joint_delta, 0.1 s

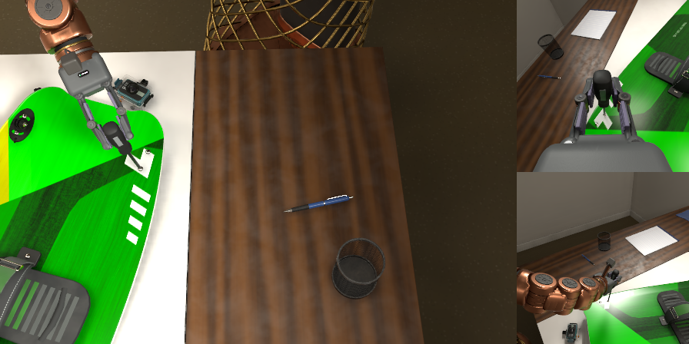R joints -20 18 12 14 52 20 89, 755 305 218, 25 83 -50, 93 -35 -10, 26. Torso joints 521. Camera 954 839 1082, -32 -33 -89, -69 72 -1

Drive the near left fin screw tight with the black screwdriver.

R498499502501501498492475
